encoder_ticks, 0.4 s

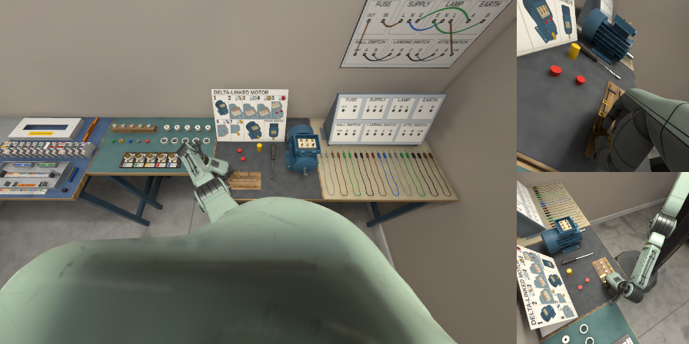R joints -53 37 37 -28 -99 132, 488 357 11, 0 0 -100, 21 -98 0, 6, tips 22 38 129, 24 74 130, 8 52 89, -13 48 80. Torso joints 752. Base. Camera 92 20 914, 46 15 -88, 31 -95 0
1450,2475,2469,1732,919,3548,6,22,38,129,24,74,130,8,52,89,-13,48,80,752,0,0,2048

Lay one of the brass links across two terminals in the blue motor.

1450,2470,2479,1731,915,3546,7,23,38,129,23,76,131,8,52,89,-13,48,80,752,0,0,2048
